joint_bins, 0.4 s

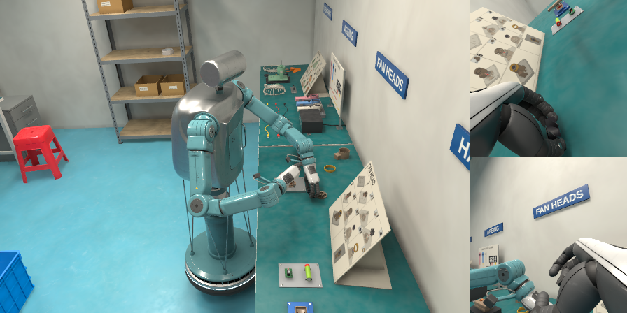R joints 13 36 4 107 117 -63 -19, 437 -188 225, -11 91 -41, 77 34 54, 17, tips 17 24 107, 17 69 108, 7 44 74. L joints 58 9 -66 81 44 -60 7, 512 -66 31, 0 0 -100, -57 82 0, 28, tips 16 -26 124, 24 -67 125, 6 -70 126. Torso joints 283. Base. Camera 649 -1467 1045, -29 82 -50, 95 30 -7

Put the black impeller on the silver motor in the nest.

128 128 128 128 128 128 128 46 128 128 128 128 128 128 128 128 128 134 131 128 136 132 121 133 31 128 126 127 127 130 127 128 128 128 128 128 128 128
